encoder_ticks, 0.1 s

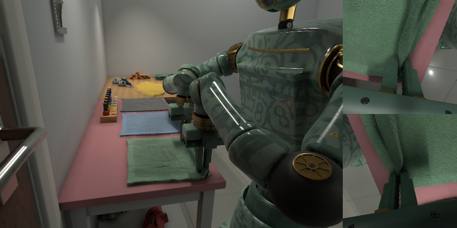R joints 75 30 -73 129 121 -134 53, 382 -94 816, 0 1 -100, 100 -3 0, 5. L joints 77 31 -74 127 120 -133 49, 388 97 816, 0 0 -100, -100 2 0, 9. Torso joints 205. Base. Camera 589 557 1132, -22 -92 -32, -97 23 2
2906,2394,1222,3512,3420,521,2651,5,2925,2397,1207,3497,3418,536,2601,9,205,0,0,2048

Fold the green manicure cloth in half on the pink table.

2904,2395,1221,3510,3418,520,2650,4,2922,2399,1208,3499,3415,537,2600,6,205,0,0,2048
